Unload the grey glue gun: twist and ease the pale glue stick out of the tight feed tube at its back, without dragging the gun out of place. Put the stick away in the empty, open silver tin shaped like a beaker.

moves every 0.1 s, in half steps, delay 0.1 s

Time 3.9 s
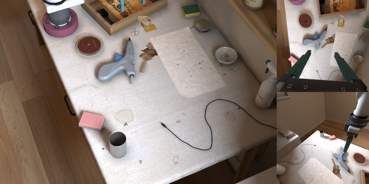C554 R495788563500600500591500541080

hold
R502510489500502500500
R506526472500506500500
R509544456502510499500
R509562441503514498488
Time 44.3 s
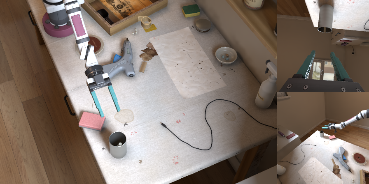C554 R476818453537534414592500540051

hold
hold
hold
hold
hold
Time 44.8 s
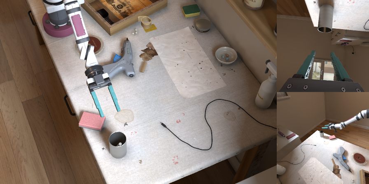C554 R476818453537534414592500540051

done
